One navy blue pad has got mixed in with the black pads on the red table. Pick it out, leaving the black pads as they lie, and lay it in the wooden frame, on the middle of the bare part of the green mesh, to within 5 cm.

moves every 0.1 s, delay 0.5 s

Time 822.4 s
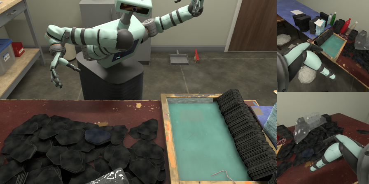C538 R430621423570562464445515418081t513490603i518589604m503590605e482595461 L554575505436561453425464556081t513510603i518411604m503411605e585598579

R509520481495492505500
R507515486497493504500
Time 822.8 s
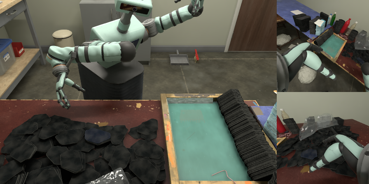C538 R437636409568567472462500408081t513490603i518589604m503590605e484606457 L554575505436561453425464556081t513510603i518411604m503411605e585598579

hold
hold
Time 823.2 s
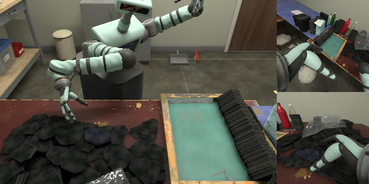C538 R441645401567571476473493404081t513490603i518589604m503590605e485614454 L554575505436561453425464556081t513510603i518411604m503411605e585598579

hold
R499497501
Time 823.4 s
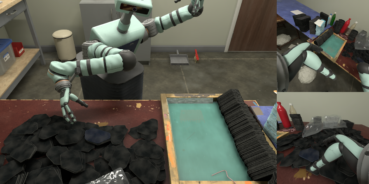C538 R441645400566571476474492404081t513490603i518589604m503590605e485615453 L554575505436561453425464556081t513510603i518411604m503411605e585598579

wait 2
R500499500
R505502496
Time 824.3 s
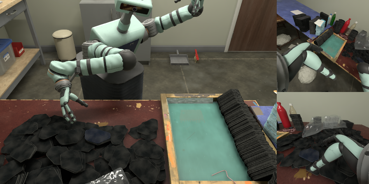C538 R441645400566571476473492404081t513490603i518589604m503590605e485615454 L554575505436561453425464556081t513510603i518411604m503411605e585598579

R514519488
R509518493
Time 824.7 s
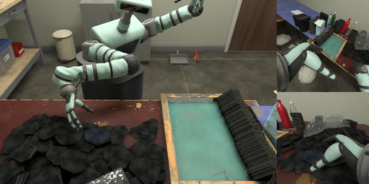C538 R448649394566571476474492404081t513490603i518589604m503590605e489623456 L554575505436561453425464556081t513510603i518411604m503411605e585598579

R501503501
hold
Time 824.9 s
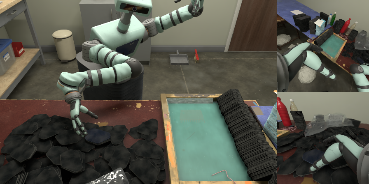C538 R453654390566571476474492404081t513490603i518589604m503590605e491629457 L554575505436561453425464556081t513510603i518411604m503411605e585598579

hold
hold
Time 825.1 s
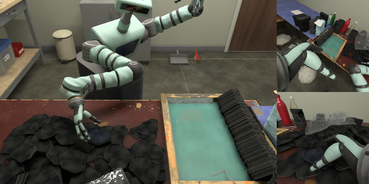C538 R455658388566571476474492404081t513490603i518589604m503590605e492633458 L554575505436561453425464556081t513510603i518411604m503411605e585598579

R499501499500499500500t500505501i500495501m500494500
R500504498t500511501i500489501m500489500
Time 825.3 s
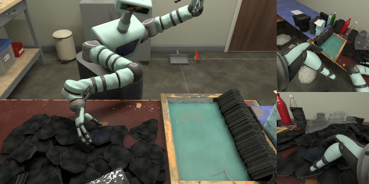C538 R456661388566571476474492404081t513490603i518589604m503590605e493635458 L554575505436561453425464556081t513510603i518411604m503411605e585598579

R500503499t500511501i500487501m500488500
R500497500t500511500i500490500m500489500
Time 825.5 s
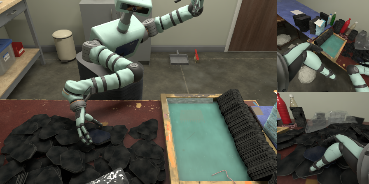C538 R456661388566571475473492404081t513490603i518589604m503590605e493635459 L554575505436561453425464556081t513510603i518411604m503411605e585598579

R499476501t500504500i500499500m500499500
R499458501t500508500i500497500m500498500
R499467501t500512500i500493500m500496500
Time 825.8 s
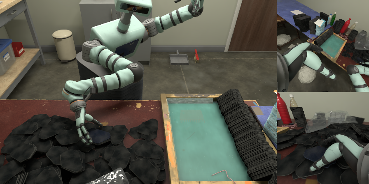C538 R456661388566571476474492404081t513491604i518587605m503588605e493635458 L554575505436561453425464556081t513510603i518411604m503411605e585598579

hold
Rt500509499i500493499m500494499
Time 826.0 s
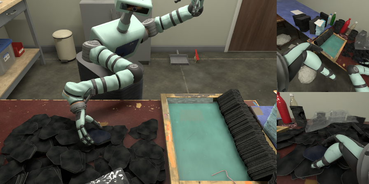C538 R456663387566571476474492404067t513499605i518578606m503580605e492636458 L554575505436561453425464556081t513510603i518411604m503411605e585598579

Rt501506499m500495499
Rt501504500i500496500m500496500
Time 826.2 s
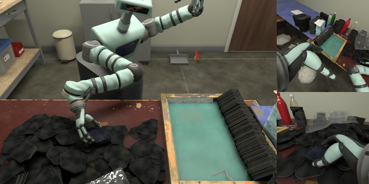C538 R456659387566571476474492404060t513503605i518575606m503576605e492634458 L554575505436561453425464556081t513510603i518411604m503411605e585598579

Rt500502500i500498500m500498500
R505490501t500501500i500499500m500500501
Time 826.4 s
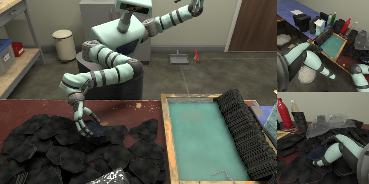C538 R456651388566571476474492404053t513508605i518572606m503576605e492629458 L554574505436561453425464556081t513510603i518411604m503411605e585598579

R515475500t500501500
R516473500t500501500i499500500
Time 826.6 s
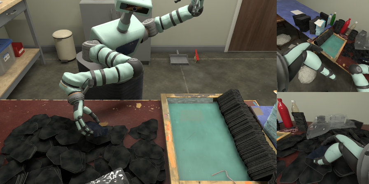C538 R456651387566571476474492404048t513511605i518570605m503573605e492629458 L554575505436561453425464556081t513510603i518411604m503411605e585598579

R508485501t500501500
R502495501t500501500
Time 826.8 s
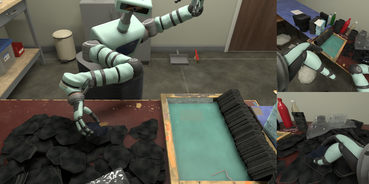C538 R456651387566571476474492404047t513510604i518569605m503571605e492629458 L554575505436561453425464556081t513510603i518411604m503411605e585598579

Ri500499500
Rt500501500
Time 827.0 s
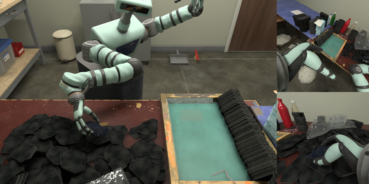C538 R457649387567571476474492404048t513509605i518569605m503571605e493628459 L554575505436561453425464556081t513510603i518411604m503411605e585598579

R511497500500498499500
R534494499500496499500
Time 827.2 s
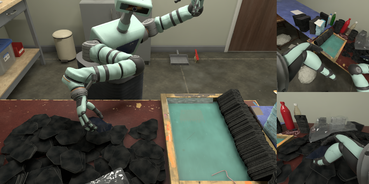C538 R461643387566571476474492404049t513509605i518570605m503572606e494626461 L554575505436561453425464556081t513510603i518411604m503411605e585598579

R538494499500495500500t500501500
R520496500
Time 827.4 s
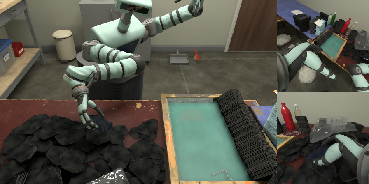C538 R462643387566571476474492404050t513509605i517570605m503572606e495626462 L554575505436561453425464556081t513510603i518411604m503411605e585598579

hold
hold
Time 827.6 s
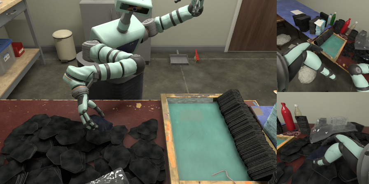C538 R462643387566571476474492404050t513508605i517570605m503572606e495626462 L554575505436561453425464556081t513510603i518411604m503411605e585598579

hold
hold
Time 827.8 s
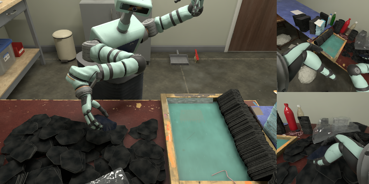C538 R469642387568570478477492403050t513508605i517570605m503572606e497626465 L553574505436561453425464556081t513510603i518411604m503411605e585598579

R511498500500499500500
R524497500500498500500
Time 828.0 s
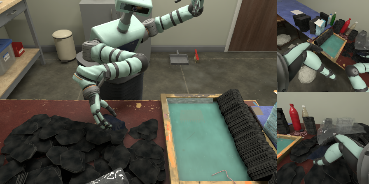C538 R474641387568571480480492402050t513508605i517570605m503572606e499627467 L554575505436561453425464556081t513510603i518411604m503411605e585598579

R534497499500498500500
R541497498500497500500e508525513
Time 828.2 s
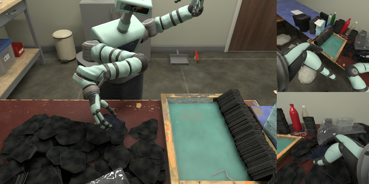C538 R474641387568571480480492402050t513508605i517570605m503572606e499627467 L554575505436561453425464556081t513510603i518411604m503411605e585598579

R546497498500496500500e505537510
R549498498500496499500e502537508
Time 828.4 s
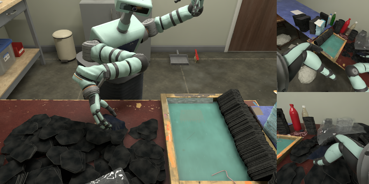C538 R474641387568571480480492402050t513508605i517570605m503572606e499627467 L554575505436561453425464556081t513510603i518411604m503411605e585598579

R550499498499496499500e500532507
R551500498499496499500e497530503
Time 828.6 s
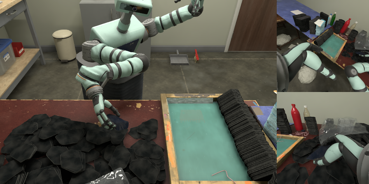C538 R479641386568571481481492402050t513508605i517570605m503572606e500628469 L554575505436561453425464556081t513510603i518411604m503411605e585598579

R550501498500496499500e493530498
R550502498500496499500e493524496
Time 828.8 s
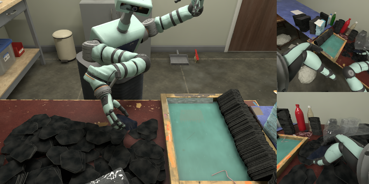C538 R488640386568571483483492402050t513508605i517570605m503572606e502632472 L554575505436561453425464556081t513510603i518411604m503411605e585598579

R549504498500496500500e496513497
R549505498499496499500
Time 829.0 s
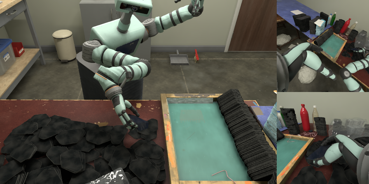C538 R499640385569571485486492401050t513508605i517570605m503572606e503640474 L554575505436561453425464556081t513510603i518411604m503411605e585598579

R549507498499496499500
R548510498499496499500
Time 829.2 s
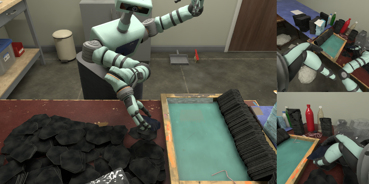C538 R511640385569571486489492401050t513508605i517570605m503572606e502646475 L554575505436561453425464556081t513510603i518411604m503411605e585598579

R545514498499497499500
R541517498500498499500
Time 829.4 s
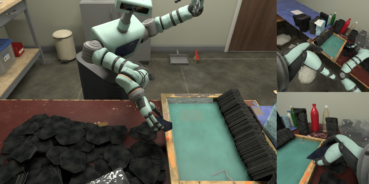C538 R522641384569571489492492401050t513508605i517570605m503572606e501651475 L554575505436561453425464556081t513510603i518411604m503411605e585598579

R533518498
R523517498
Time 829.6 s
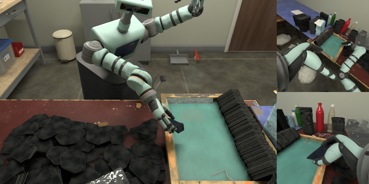C538 R533643384570571491495492400050t513508605i517570605m503572606e501652474 L554575505436561453425464556081t513510603i518411604m503411605e585598579

R514514499
R508511500
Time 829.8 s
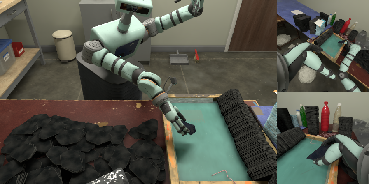C538 R544646384570571493498492400050t513508605i517570605m503572606e500652474 L554575505436561453425464556081t513510603i518411604m503411605e585598579

R503505500
hold
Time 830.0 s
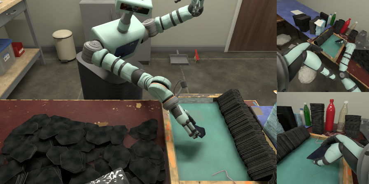C538 R552649383570571494499492400050t513508605i517570605m503572606e500652472 L554575505436561453425464556081t513510603i518411604m503411605e585598579

hold
hold
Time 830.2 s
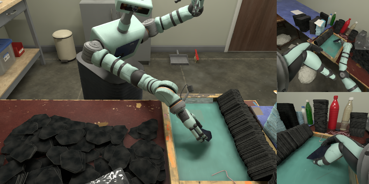C538 R560654383570571494500493400050t513508605i517570605m503572606e499653471 L554575505436561453425464556081t513510603i518411604m503411605e585598579

hold
R498498501
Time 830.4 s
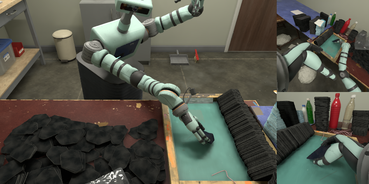C538 R562657383570571494500492400050t513508605i517570605m503572606e498654471 L554575505436561453425464556081t513510603i518411604m503411605e585598579

hold
R498498501
hold
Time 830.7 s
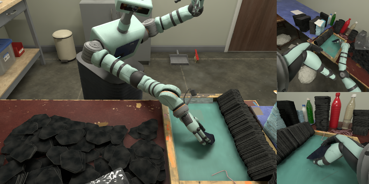C538 R562658382571571494499492400050t513508605i517570605m503572606e498654471 L554575505436561453425464556081t513510603i518411604m503411605e585598579

hold
R495508501
R492517501
R493516501
R495511501
R496505501
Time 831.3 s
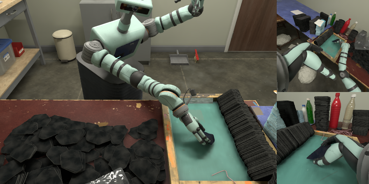C538 R562658382571571494499492400050t513508605i517570605m503572606e498654471 L554575505436561453425464556081t513510603i518411604m503411605e585598579

Rt500498500i500502500m500501499
hold
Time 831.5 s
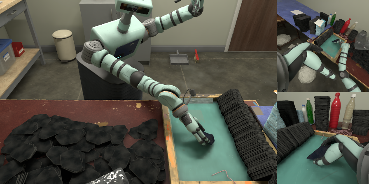C538 R562659383570571494500492400050t513508605i517570605m503572606e498655471 L554575505436561453425464556081t513510603i518411604m503411605e585598579

hold
Ri500501500
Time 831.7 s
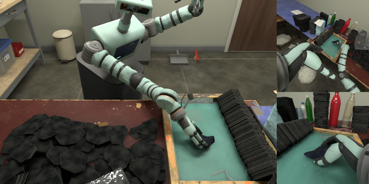C538 R560664383571571494500492400050t513508605i517570605m503572606e498658472 L554575505436561453425464556081t513510603i518411604m503411605e585598579

Rt499494501i500505501m500504501
Rt499487500i500512500m500511501
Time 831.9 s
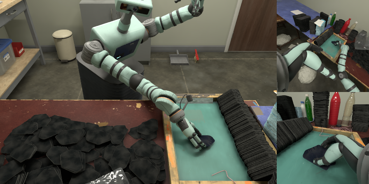C538 R560665383571571494499492400049t513509605i517570605m503571606e497659472 L554575505436561453425464556081t513510603i518411604m503411605e585598579

Rt499484498i500513499m500516500
Rt499487498i500509499
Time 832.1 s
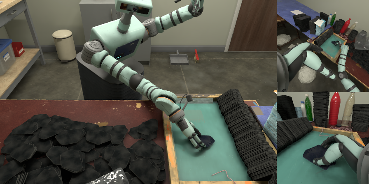C538 R560665383571571494499492400050t514509605i517571605m503572605e497659472 L554575505436561453425464556081t513510603i518411604m503411605e585598579

Ri500507499
hold
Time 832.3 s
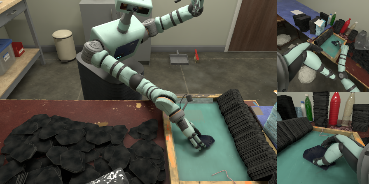C538 R560665383571571494499492400052t514508605i517572605m503573605e497659472 L554575505436561453425464556081t513510603i518411604m503411605e585598579

hold
hold
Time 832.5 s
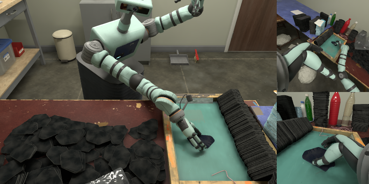C538 R560665383570571494500492400063t514502605i518577606m503577606e497659472 L554575505436561453425464556081t513510603i518411604m503411605e585598579

hold
hold
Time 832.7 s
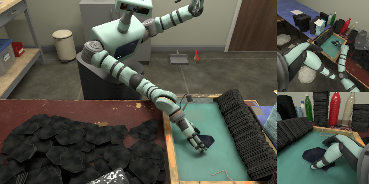C538 R560665383570571494500492400081t513493604i518585605m503587606e497659472 L554575505436561453425464556081t513510603i518411604m503411605e585598579

hold
R499496501
R499492501
R498487502
R497480503
R496474506
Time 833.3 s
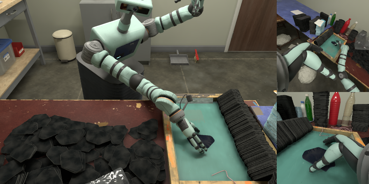C538 R560665383570571494500492400081t513489603i518589604m503589605e497659472 L554575505436561453425464556081t513510603i518411604m503411605e585598579

R495467510
R493464515
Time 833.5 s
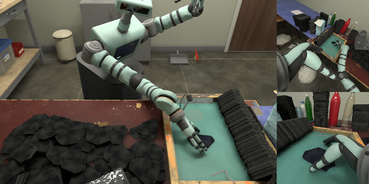C538 R560665383570571494500492400081t513489603i518589604m503589605e497659472 L554575505436561453425464556081t513510603i518411604m503411605e585598579

R491462519e505492506
R490463522e501499502
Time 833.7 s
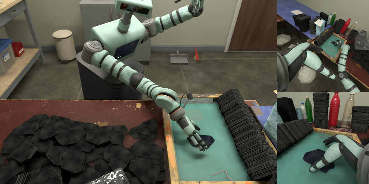C538 R560662383571571494499492400081t513489603i518589604m503589605e498658472 L554575505436561453425464556081t513510603i518411604m503411605e585598579

R490468522e499502499
R491474519e498502498
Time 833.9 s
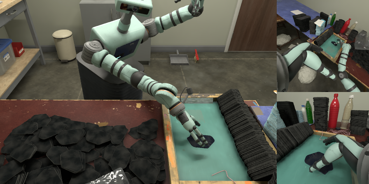C538 R559656384571571494500492400081t513489603i518589604m503589605e499656473 L554575505436561453425464556081t513510603i518411604m503411605e585598579

R493481515e498502497
R494486511e497503496
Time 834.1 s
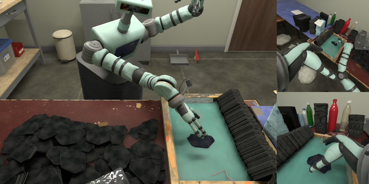C538 R558648388571571494499492400081t513489603i518589604m503589605e501653475 L554575505436561453425464556081t513510603i518411604m503411605e585598579

R496492506
hold
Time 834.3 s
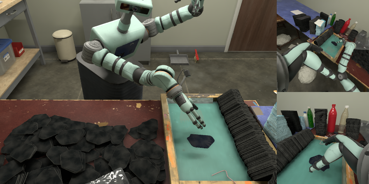C538 R556640393571571494499492400081t513489603i518589604m503589605e502652476 L554575505436561453425464556081t513510603i518411604m503411605e585598579

R499498501
hold
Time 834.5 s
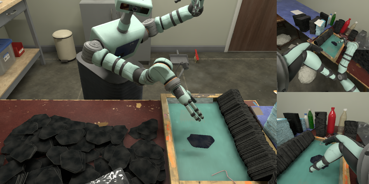C538 R554635397571571494499492400081t513489603i518589604m503589605e502653477 L554575505436561453425464556081t513510603i518411604m503411605e585598579

hold
hold
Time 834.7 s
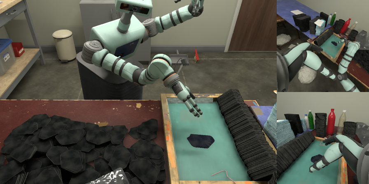C538 R553633399570571494499492400081t513489603i518589604m503589605e501654476 L554575505436561453425464556081t513510603i518411604m503411605e585598579

hold
hold
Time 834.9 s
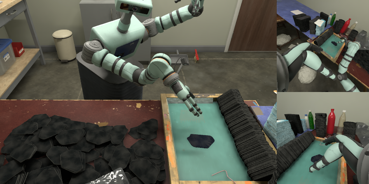C538 R553633399570571494499492400081t513489603i518589604m503589605e501653476 L554575505436561453425464556081t513510603i518411604m503411605e585598579

hold
hold
